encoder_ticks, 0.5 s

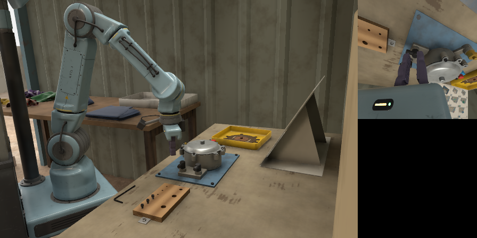R joints 32 10 -12 127 -10 50 -36, 322 -241 93, 0 -1 -100, 39 92 0, 15. Torso joints 389. Base. Camera -103 -985 405, 51 83 -24, 85 -53 -4
2409,2159,1911,3495,1931,2617,1641,15,389,0,0,2048

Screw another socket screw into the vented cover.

2622,2207,1868,3513,1985,2543,1255,15,389,0,0,2048
